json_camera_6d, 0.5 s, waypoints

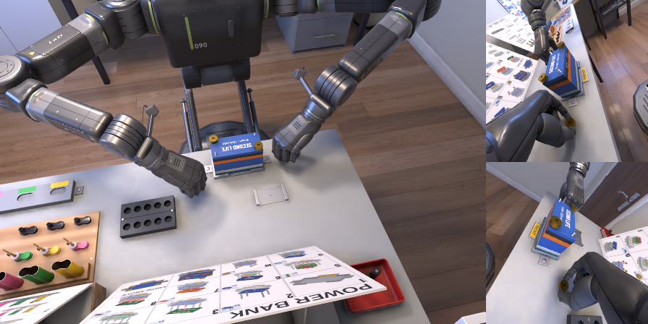R -127 61 762, 3 58 81, 99 10 -11, 8, tips 15 30 124, 15 63 126, 7 43 74, -10 40 66, -21 39 60. L 113 -20 810, 3 58 82, 85 -44 28, 6, tips 15 -32 125, 15 -62 125, 6 -44 73, -10 -40 65, -21 -39 58. Base. Camera 669, -3 -58 -82
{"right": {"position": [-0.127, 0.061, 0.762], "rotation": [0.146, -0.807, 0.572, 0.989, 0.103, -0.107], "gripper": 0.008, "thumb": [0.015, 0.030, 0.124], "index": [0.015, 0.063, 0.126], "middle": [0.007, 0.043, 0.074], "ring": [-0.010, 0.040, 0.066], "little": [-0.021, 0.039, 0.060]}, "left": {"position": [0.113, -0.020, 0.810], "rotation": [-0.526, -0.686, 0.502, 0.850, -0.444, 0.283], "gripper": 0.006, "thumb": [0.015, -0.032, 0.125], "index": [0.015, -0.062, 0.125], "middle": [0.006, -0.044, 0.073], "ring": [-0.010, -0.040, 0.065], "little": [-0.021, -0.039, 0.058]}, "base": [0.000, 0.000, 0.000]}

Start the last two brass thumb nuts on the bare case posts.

{"right": {"position": [-0.127, 0.062, 0.762], "rotation": [0.146, -0.807, 0.572, 0.989, 0.103, -0.106], "gripper": 0.000, "thumb": [0.017, 0.053, 0.116], "index": [0.019, 0.041, 0.117], "middle": [0.007, 0.044, 0.068], "ring": [-0.010, 0.040, 0.060], "little": [-0.020, 0.039, 0.055]}, "left": {"position": [0.113, -0.020, 0.810], "rotation": [-0.526, -0.686, 0.502, 0.850, -0.444, 0.284], "gripper": 0.000, "thumb": [0.017, -0.056, 0.116], "index": [0.019, -0.040, 0.117], "middle": [0.006, -0.044, 0.067], "ring": [-0.010, -0.040, 0.059], "little": [-0.021, -0.039, 0.055]}, "base": [0.000, 0.000, 0.000]}
